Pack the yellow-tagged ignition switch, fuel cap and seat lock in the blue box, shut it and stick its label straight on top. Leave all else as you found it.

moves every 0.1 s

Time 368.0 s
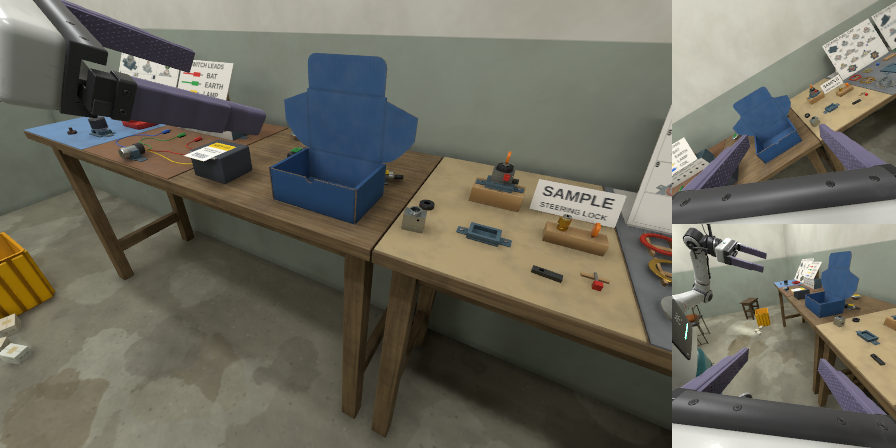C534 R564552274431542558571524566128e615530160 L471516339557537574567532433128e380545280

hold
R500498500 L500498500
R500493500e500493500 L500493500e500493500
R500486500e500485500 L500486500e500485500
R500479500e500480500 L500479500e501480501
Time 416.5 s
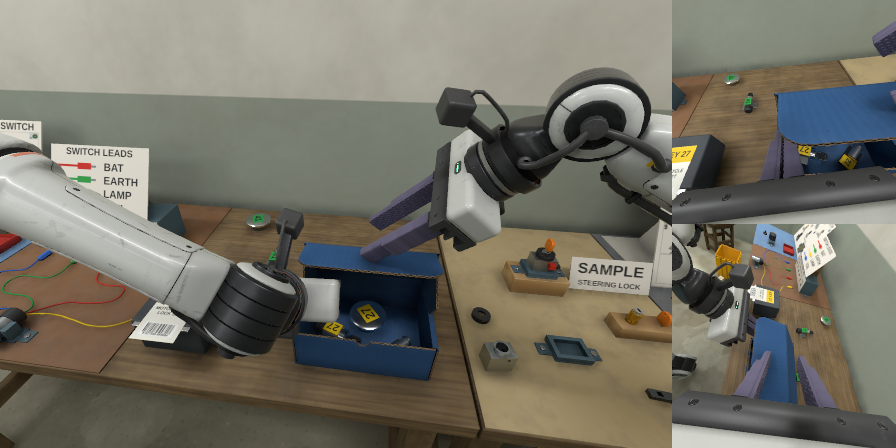C534 R514566338443573537528474593049e608547273 L489596343509568573599497490002e417515301

R499509498
hold
hold
hold
L500499501500500500520
hold
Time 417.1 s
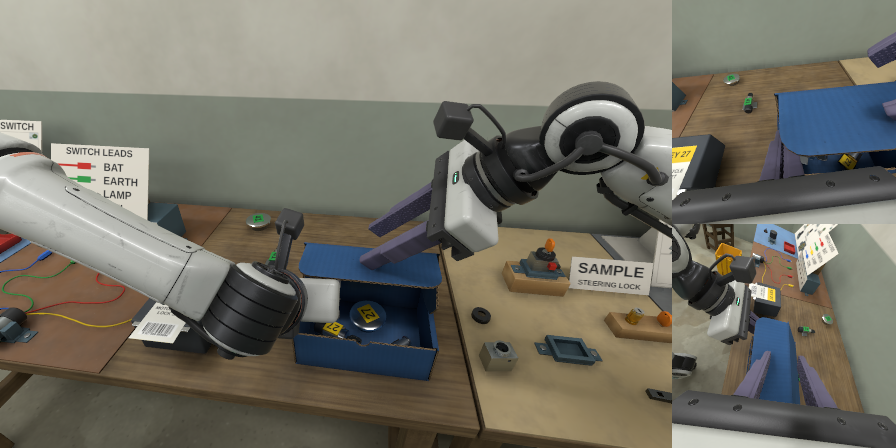C534 R514568337443574537527474593049e608548273 L489596343509568573599497490002e417515301

hold
hold
hold
hold
L499499497
L499494492
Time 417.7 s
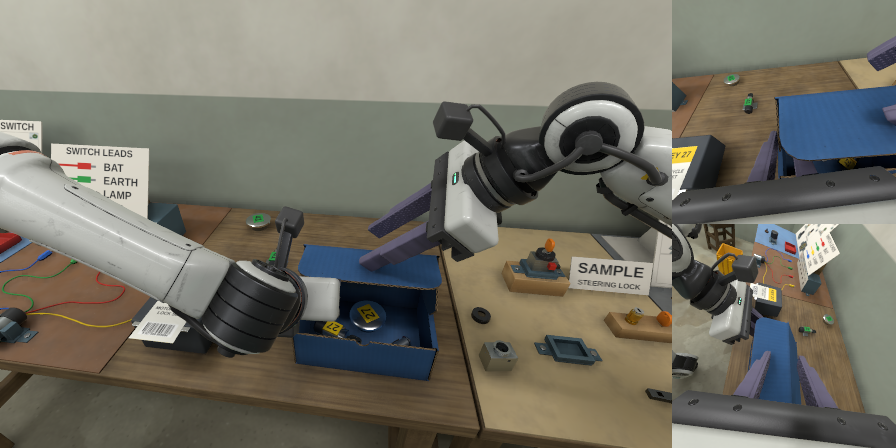C534 R513568337443574536527475593049e608548273 L489596343509568573599497490022e417514301

L497487486499500501500
L493480478497502502500
L487480479495506502500
L480484486493509503500e462488474
L478492498492513504494e456496471
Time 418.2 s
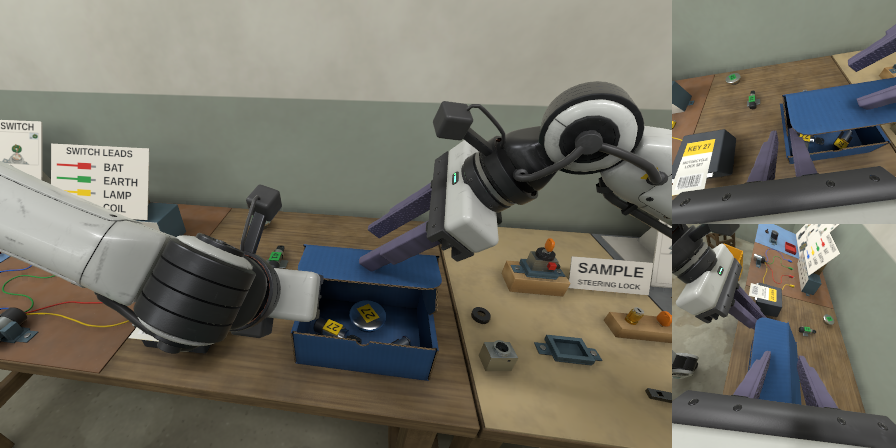C534 R513568337443574536527475593049e608548273 L484586334512573567598500482022e406508293

L479499512493516504500e455507473
L482504522494518502490e463515478
L488506527496519501500e471517484
L494506529498519500487e482518492
L499506530499519499500
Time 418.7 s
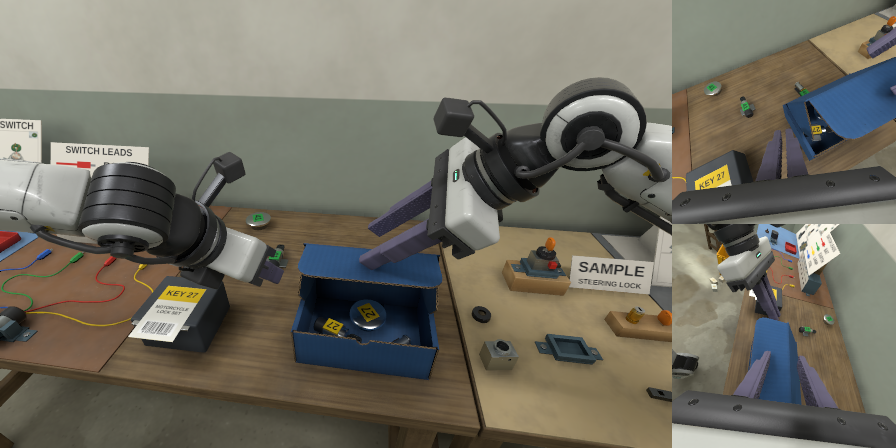C534 R513567337443574536527475593049e608548273 L476587345530579553587500451008e388515283

L503506530500519499500
L506506529501519498500
L510505527502520497492
L513505526503519496500
L516506524503519496500
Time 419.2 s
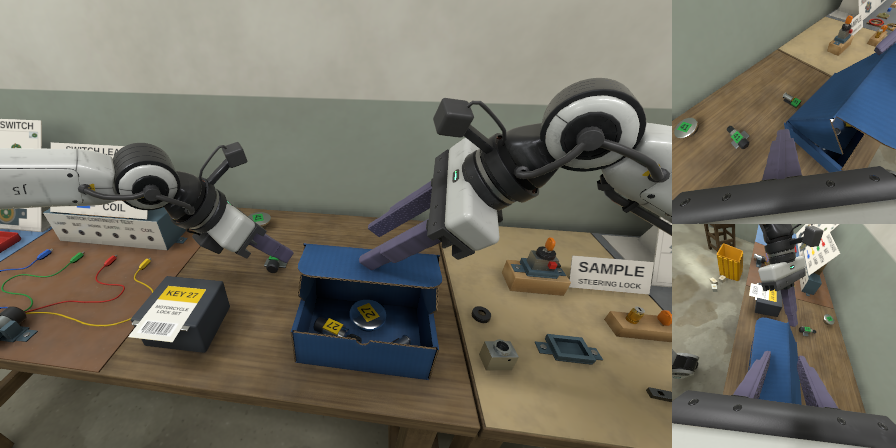C534 R513567337443574536527475593049e608548273 L480590360550577540564498423000e389522287

L518506522502519496500
L519506519502519495500
L521508517503519495500
L523510515503518494500
L525511512503518494500
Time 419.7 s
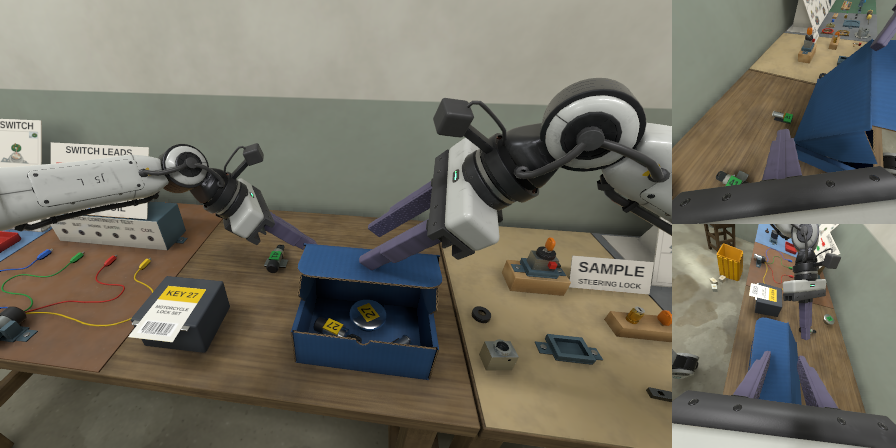C534 R513567337443574536527475593049e608548273 L491594370568570521533496406000e400537298

L526513508503518494500
L528516505503518494500
L528520500503516493500
L527522495503514494500
L520521492503511496500
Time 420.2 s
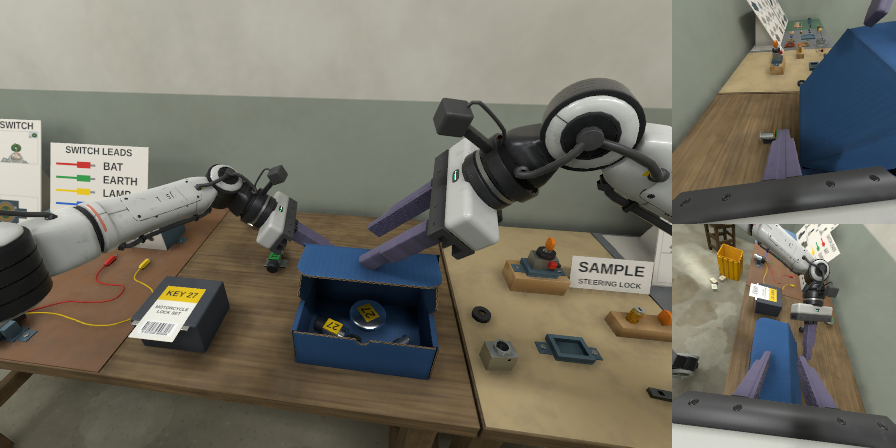C534 R513567337443574536527475593049e608548273 L505603372579562502504498400000e419552305

L512518491502507497500
L505513492
L501507494
R500503501 L500505495
R500505501
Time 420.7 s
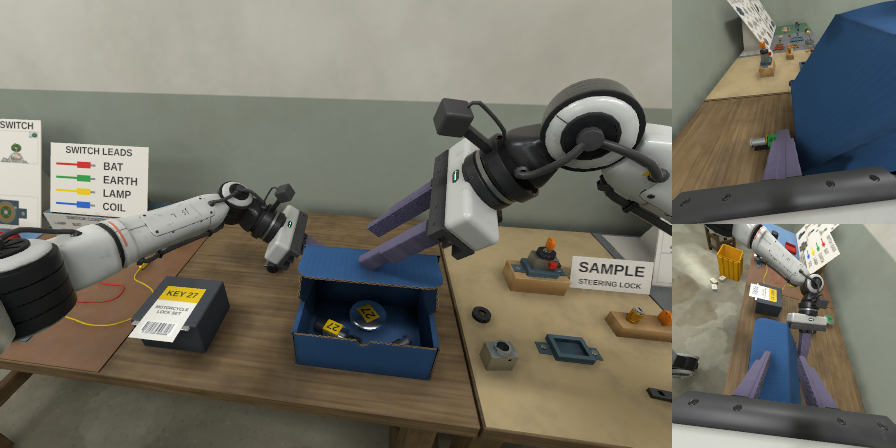C534 R513568337443574536527475593049e608548273 L510609368581559496495500400000e421556305

R501510499501500499497
R500514498
R500518498500501499510
R500520498500501499506
R501521500500501499515e505506495
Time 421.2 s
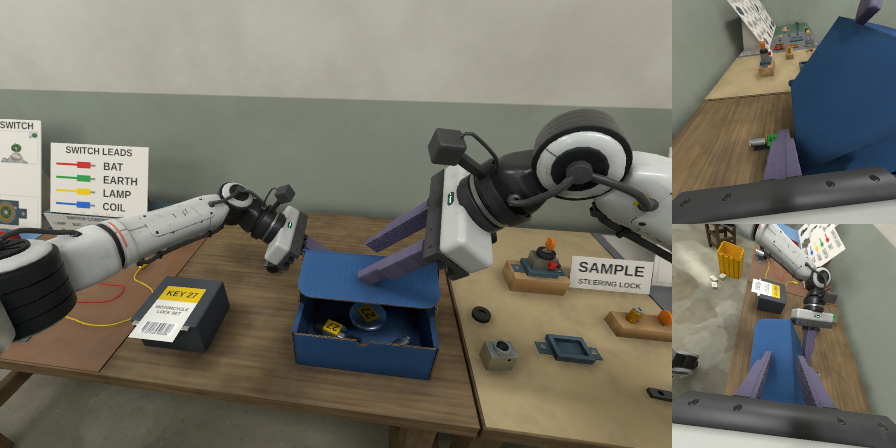C534 R513573335443574536527475593046e609551272 L510609368581559496495500400000e421556305

R501520502
R501519504
R501519506
R501520507500500500494
R501519506
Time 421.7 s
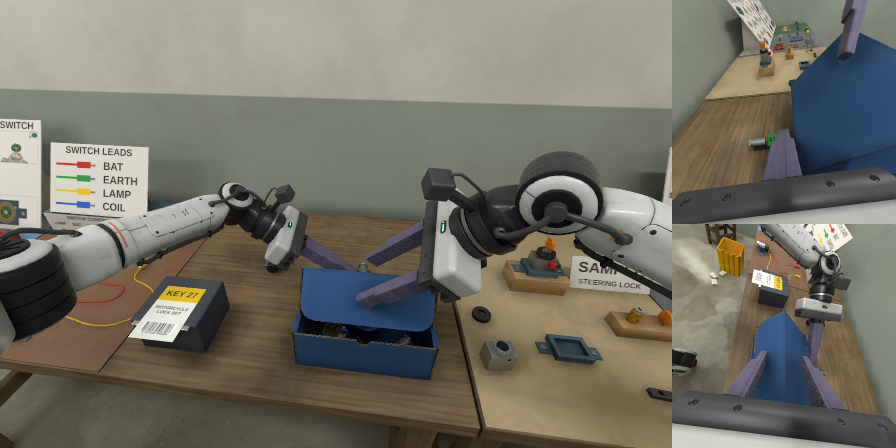C534 R513583336443574536526475593062e610555270 L510609368581559496495500400000e421556305

R501519503501501499493
R501519499
R500518496
R500517494500501500497
R500517494499501500496
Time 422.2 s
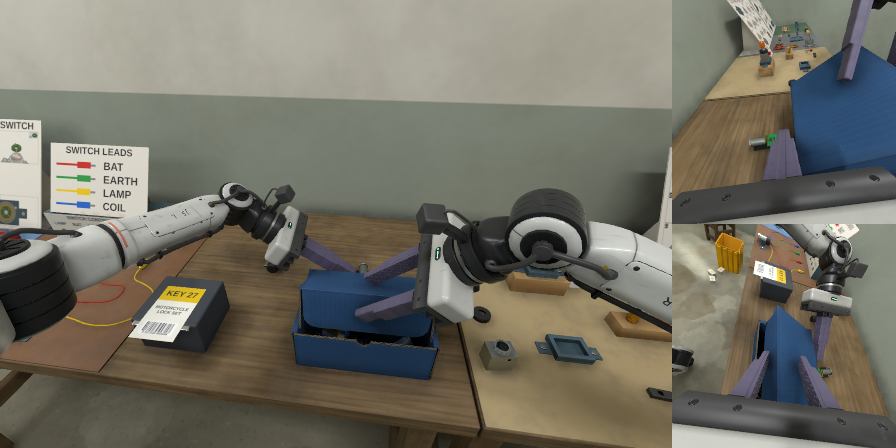C534 R513592335444574537527473593054e611559268 L510609368581559496495500400000e421556305

R500514495
R501509498
hold
hold
hold
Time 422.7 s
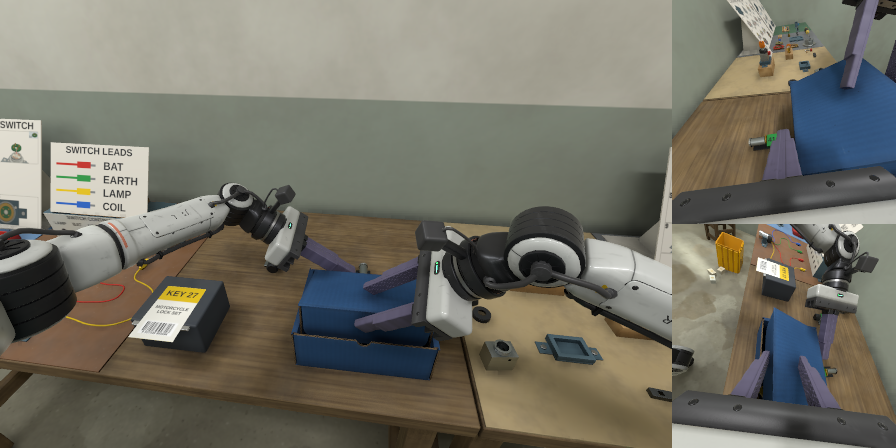C534 R513595333444574537527473593053e612561267 L510609368581559496495500400000e421556305

hold
R500500500500500500500
hold
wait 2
R500500501499500500535
hold
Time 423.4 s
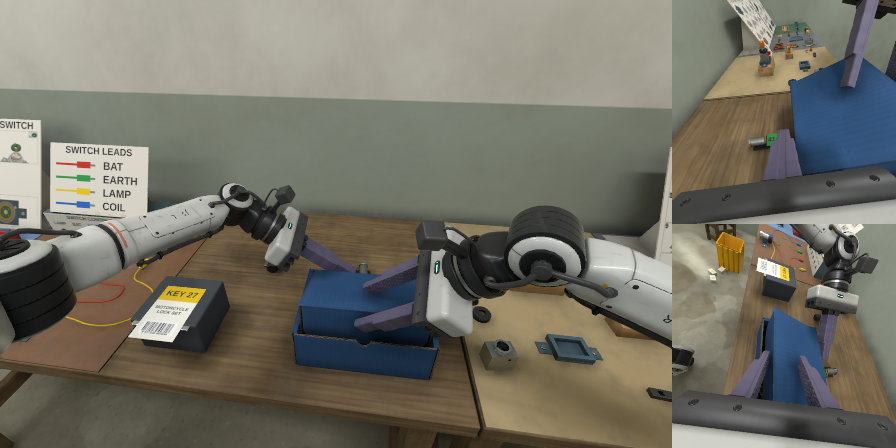C534 R512595333443574537526474593053e612561267 L510609368581559496495500400000e421556305

hold
hold
hold
hold
hold
hold
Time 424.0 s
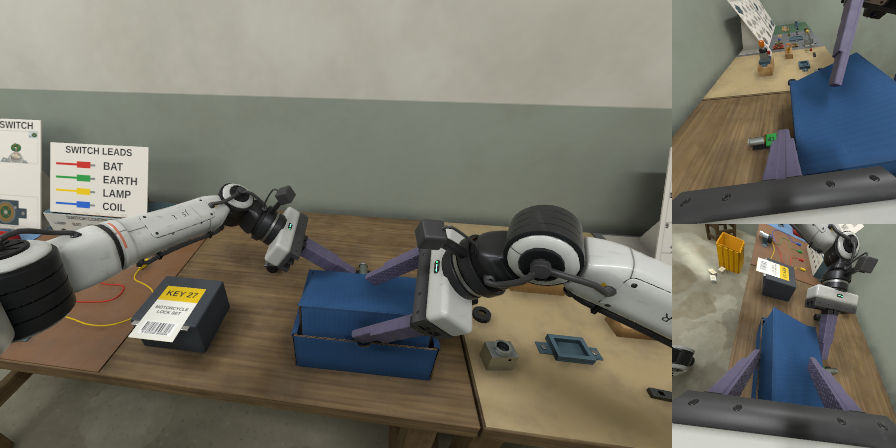C534 R513595333443574537526474593088e612561267 L510610367581559496495500400000e421556305

R500502499 L498497501
R501505497499500500500 L494491503
R501508494 L488483505499499500500
R500511492499500500500 L481475505495497499500
R500514492 L477471504491495498500
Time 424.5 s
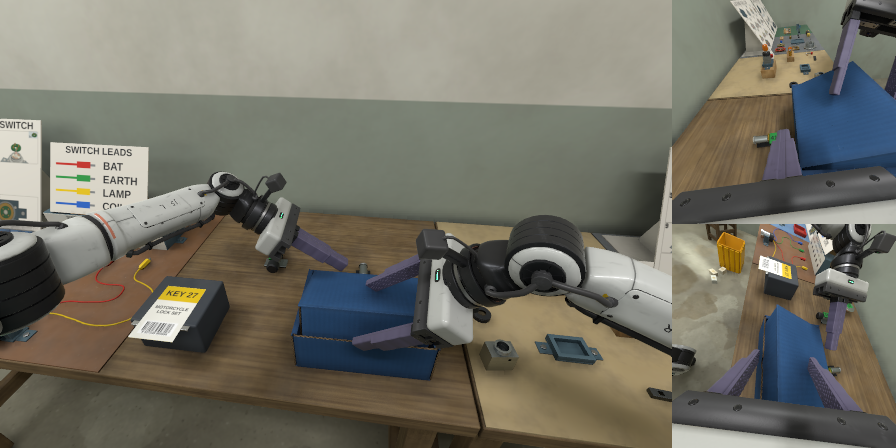C534 R513598331443574537527474593089e612562266 L505603369581558496497497400000e418553305

R500520492 L476473501488493498500
R500520494 L479477497486491498500
R500517497 L482482493484491497500
R501514498 L483486491484491497510
R501511499 L484488489484491497509
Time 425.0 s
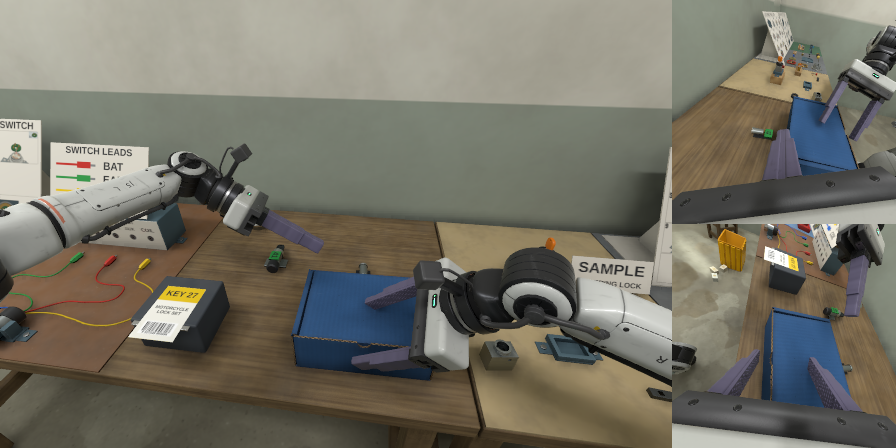C534 R513605329443574537526474593088e613566263 L493591367584553494512470405000e408549302

R501507499498501499500 L484489488483490498513
R501501499 L485491488483490498500
R505494501496499499481 L485492487484491497508
R514486506494498500500 L485493486484491497500
R524480512491497499460 L484494486484491497505
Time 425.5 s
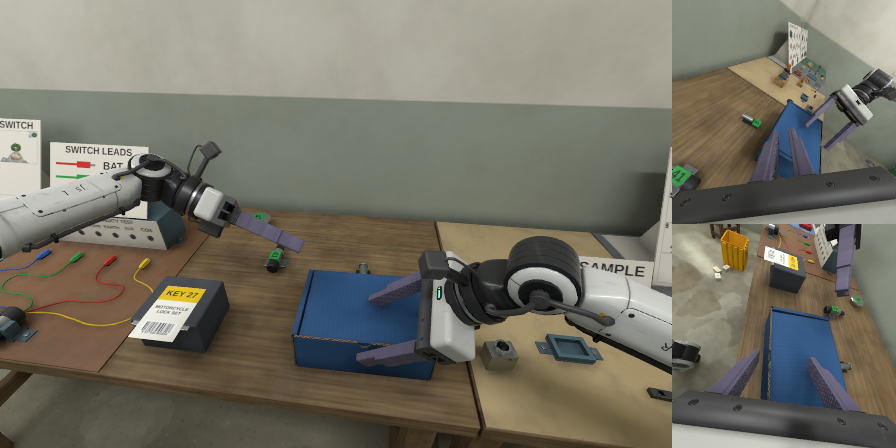C534 R515603330443575533525478594088e614563264 L485586360588548495527442423018e396547295

R533481517488495499460 L484494485483491497500
R538482520487493499460 L484495485483491497505e481495485
R537485518487493499460 L484496485484491497500
R529488514490495500464 L482496485484491497504
R517493508494497500500 L481497484484491497500
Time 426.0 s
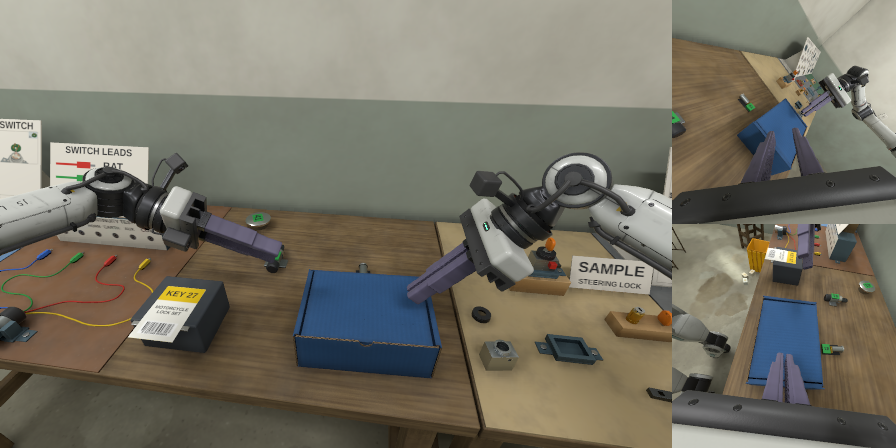C534 R532594339442581511515498599004e610556269 L477584353591542497534422447032e384546285

R508497504 L481498484484491497505
L481500484484491497500
R501501501500500499500 L480501484484491496505
L479501484484490496500
L478502484484490497503
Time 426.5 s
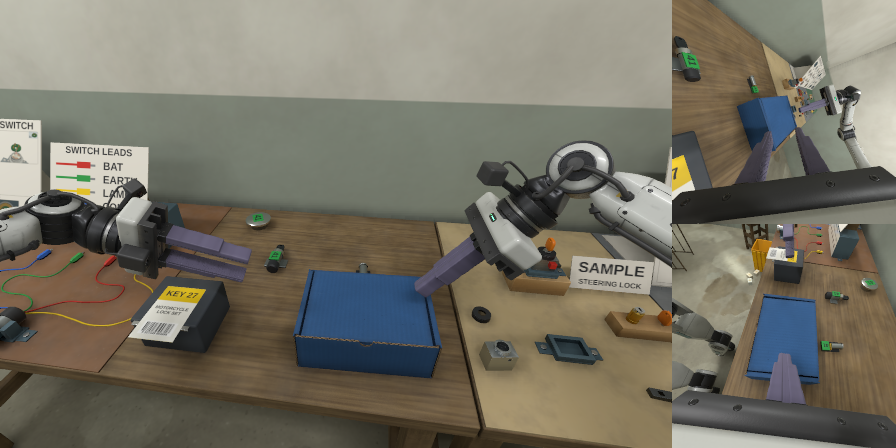C534 R536593340442581507513501599000e609555271 L464583343593535503535408484042e375545272

L477503484484491497500
L476505485484491496500
R500500500 L475506485484491496500
L475507484484491497500
L474509484484491497500
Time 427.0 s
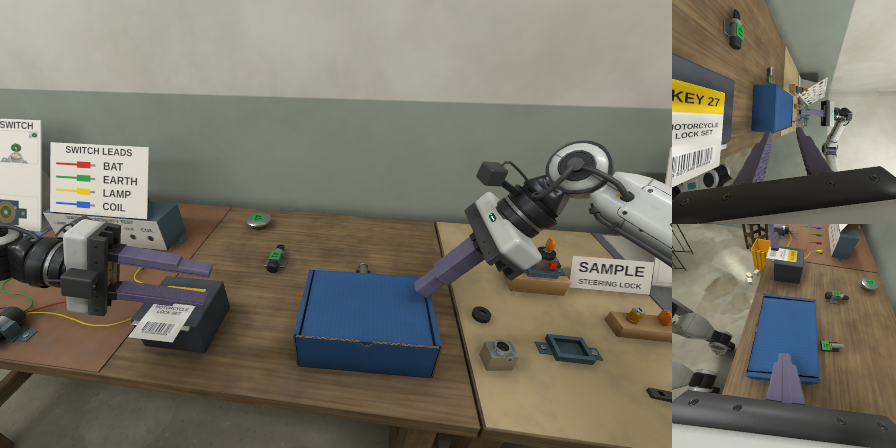C534 R536593340442581507513501599000e609555271 L451586335594531510529406519045e367544258

L473511484484490496500
L471512485484490496500
L471513485485491497500
L470516485485490497500
L471517486485490497500
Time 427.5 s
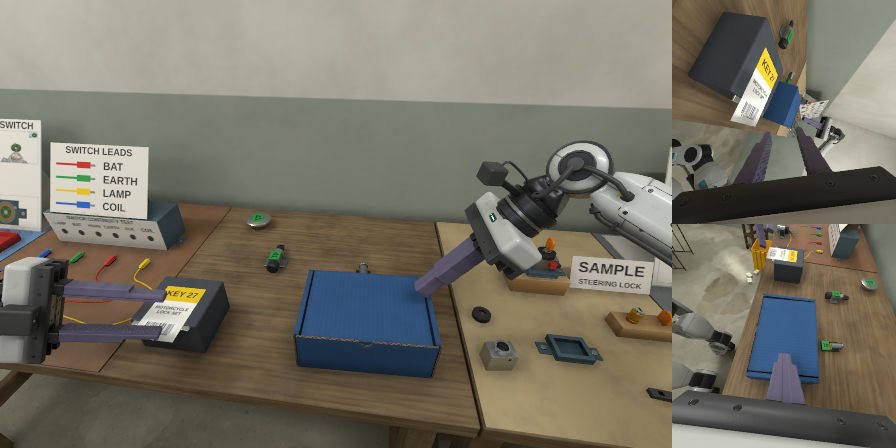C534 R536593340442581507513501599000e609554271 L435593326594530519516415550045e364542245

L475515488487492497500
L482512491491495498500
L490507495495497499500
L496503498
hold
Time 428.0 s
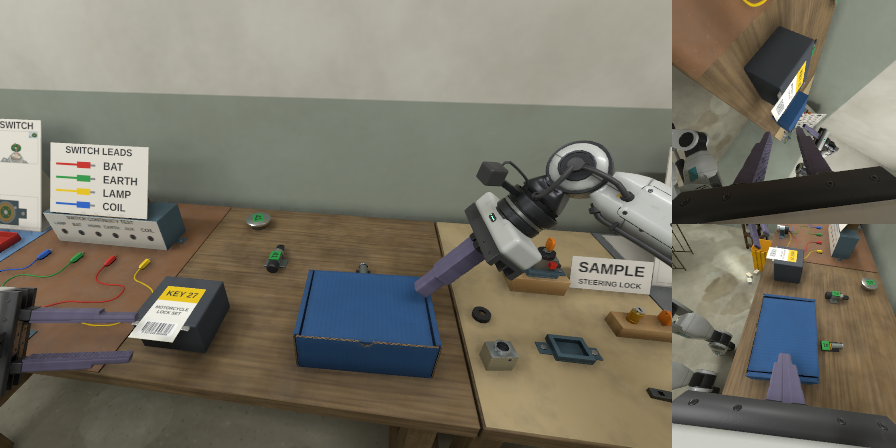C534 R536593340442581507513501599000e609554271 L427598322593530524508423564045e363541241

hold
L500503505
L501507511
L502512516499500501500
L502514518
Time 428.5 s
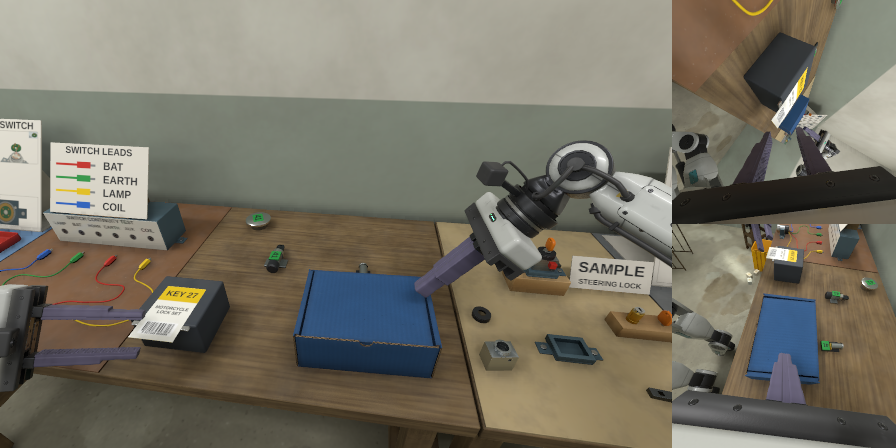C534 R536593340442581507513501599000e609554271 L427601326592530523509424564045e364543246

L502512515
L501507509500499500491
L500499503
L499493500500500500481
L500490499
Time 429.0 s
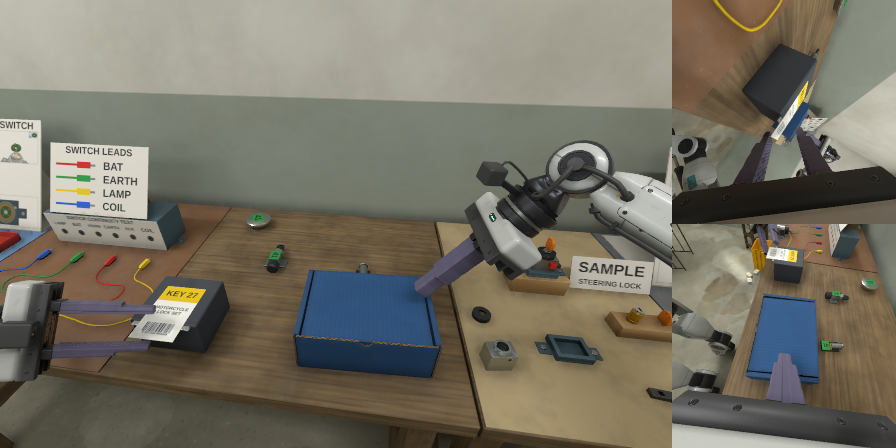C534 R536593340442581507513501599000e609554271 L427603331592530523509424564045e365544250

L500490499
L500493503501499500474
hold
hold
hold
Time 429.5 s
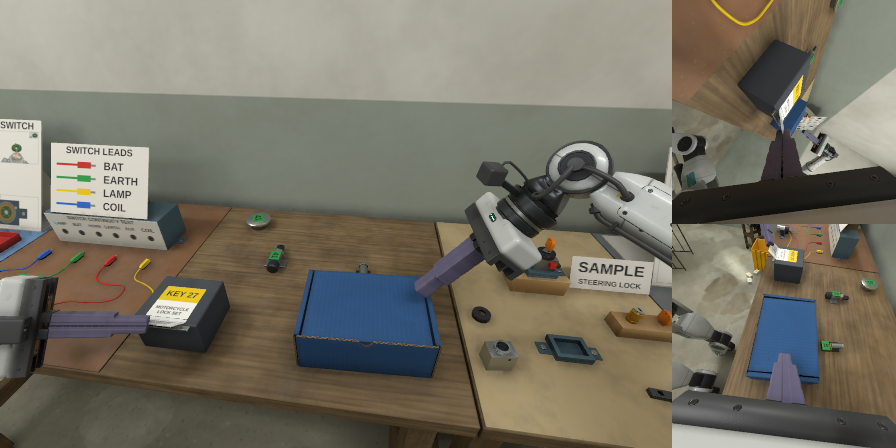C534 R536593340442581507513501599000e609555271 L427600330592530523509424564000e364543248

L500499503
L500494502
L500488501502500500500
L500484499506500500500
L500481496510500499500
